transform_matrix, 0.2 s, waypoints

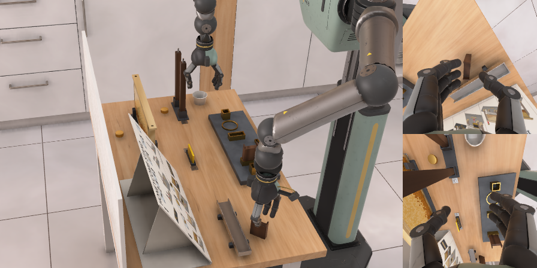R 451 -151 184, 0 0 -100, -100 6 0, 75, tips 0 -47 145, 23 46 147, 0 46 147, -23 46 147. L 436 451 90, -3 -4 -100, 70 71 -5, 34, tips 0 27 145, 23 -25 147, 0 -25 147, -23 -25 147. Base. Camera 962 1574 1266, -23 -78 -59, -96 26 3
right matrix: -0.057 -0.998 0.004 0.451 -0.998 0.057 0.001 -0.151 -0.001 -0.004 -1.000 0.184; gripper: 0.075; thumb: 0.000 -0.047 0.145; index: 0.023 0.046 0.147; middle: 0.000 0.046 0.147; ring: -0.023 0.046 0.147
left matrix: -0.714 0.699 -0.027 0.436 0.700 0.713 -0.038 0.451 -0.008 -0.046 -0.999 0.090; gripper: 0.034; thumb: 0.000 0.027 0.145; index: 0.023 -0.025 0.147; middle: 0.000 -0.025 0.147; ring: -0.023 -0.025 0.147
base: 0.000 0.000 0.000

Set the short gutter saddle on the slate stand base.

right matrix: -0.057 -0.998 0.004 0.451 -0.998 0.057 0.001 -0.151 -0.002 -0.004 -1.000 0.184; middle: 0.000 0.045 0.147
left matrix: -0.714 0.700 -0.026 0.436 0.700 0.713 -0.038 0.448 -0.008 -0.046 -0.999 0.090
